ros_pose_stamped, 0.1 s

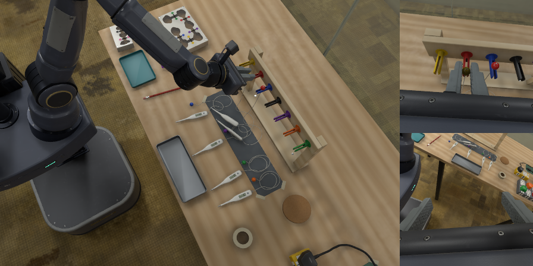R 383 -89 412, -4 82 -57, 87 31 38, 110. L 292 702 244, 5 81 -59, 100 -5 0, 12. Camera 658 333 1025, -33 19 -93, 50 87 0
right_pose: {position: {x: 0.3831, y: -0.0886, z: 0.4115}, orientation: {x: -0.441, y: -0.770, z: -0.388, w: 0.250}}
right_gripper: {position: 0.1100}
left_pose: {position: {x: 0.2921, y: 0.7023, z: 0.2442}, orientation: {x: -0.646, y: -0.614, z: -0.331, w: 0.311}}
left_gripper: {position: 0.0123}

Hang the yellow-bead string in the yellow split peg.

right_pose: {position: {x: 0.3832, y: -0.0889, z: 0.4115}, orientation: {x: -0.441, y: -0.770, z: -0.388, w: 0.250}}
left_pose: {position: {x: 0.2815, y: 0.6822, z: 0.2472}, orientation: {x: -0.646, y: -0.614, z: -0.331, w: 0.310}}
left_gripper: {position: 0.0002}
